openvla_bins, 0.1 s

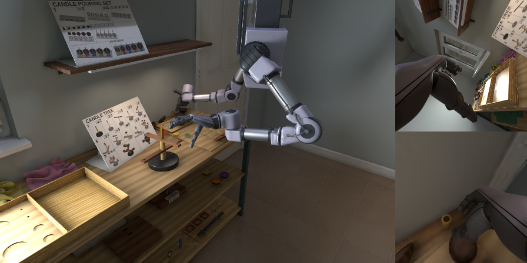R -148 -173 2097, -43 78 45, 14 -43 89, 42, tips 15 18 124, 23 75 125, 5 75 125, -11 40 66, -27 38 59. L -67 18 1191, -67 73 -12, 73 68 5, 96, tips 15 12 123, 26 -105 124, 5 -106 125, -16 -106 122, -40 -102 103. Base. Camera 851, 1 -90 -44

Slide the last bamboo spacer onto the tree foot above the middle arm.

128 128 128 128 128 128 112 128 128 128 128 128 128 128 128 128 128 128 128 128 128 128 128 128 128 128 128 128 255 128 128 128 128 128 128 128 128 128 128 128 128 128 128 128 128 128 128
